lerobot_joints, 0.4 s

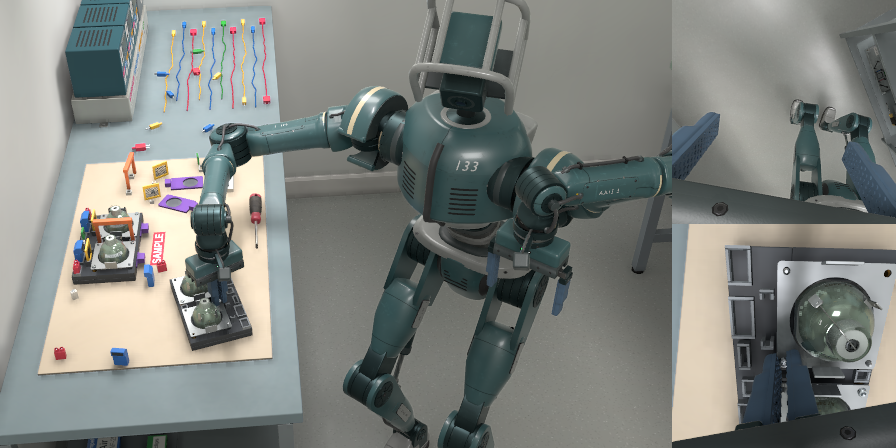R joints 70 57 -70 97 -100 94 -34, 474 -309 50, 0 0 -100, 95 -32 0, 7. L joints -13 128 36 105 131 -96 34, 366 316 323, 0 0 -100, 0 -100 0, 110. Torso joints 369. Base. Camera 1443 740 1339, -63 -48 -61, -60 80 -1
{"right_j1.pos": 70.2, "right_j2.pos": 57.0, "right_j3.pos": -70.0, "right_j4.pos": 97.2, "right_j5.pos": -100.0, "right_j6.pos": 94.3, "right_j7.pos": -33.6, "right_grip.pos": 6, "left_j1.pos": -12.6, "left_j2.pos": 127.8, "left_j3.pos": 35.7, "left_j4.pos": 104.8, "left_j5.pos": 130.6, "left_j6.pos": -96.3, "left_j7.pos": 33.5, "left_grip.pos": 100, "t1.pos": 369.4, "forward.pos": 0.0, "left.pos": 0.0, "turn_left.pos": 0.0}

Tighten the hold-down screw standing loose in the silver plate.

{"right_j1.pos": 70.1, "right_j2.pos": 56.8, "right_j3.pos": -69.8, "right_j4.pos": 97.2, "right_j5.pos": -100.3, "right_j6.pos": 94.7, "right_j7.pos": -38.2, "right_grip.pos": 20, "left_j1.pos": -12.6, "left_j2.pos": 127.8, "left_j3.pos": 35.7, "left_j4.pos": 104.8, "left_j5.pos": 130.6, "left_j6.pos": -96.3, "left_j7.pos": 33.5, "left_grip.pos": 100, "t1.pos": 369.4, "forward.pos": 0.0, "left.pos": -0.1, "turn_left.pos": 0.0}
